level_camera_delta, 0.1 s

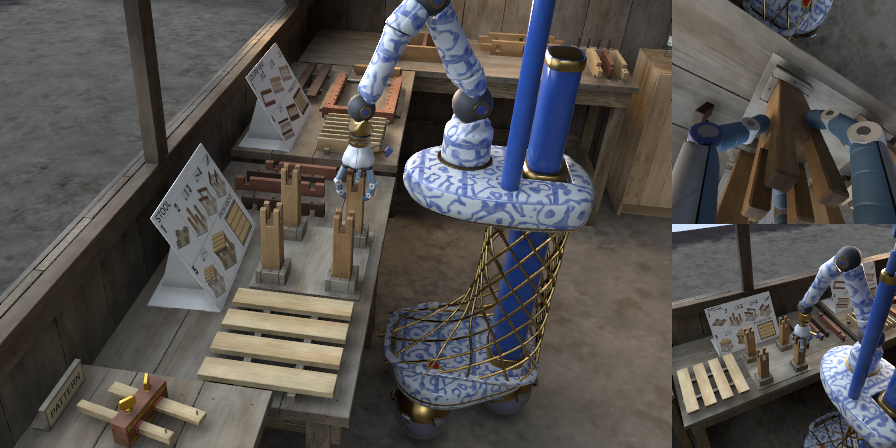R 81 909 1643, -2 100 -2, -17 -3 -99, 44, tips 0 -24 145, 28 16 146, -29 16 146. Base. Camera 1816, 1 53 85, 100 -3 0

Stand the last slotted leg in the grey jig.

R500502500500500500491t500500499i497500499m503499499 B500500500
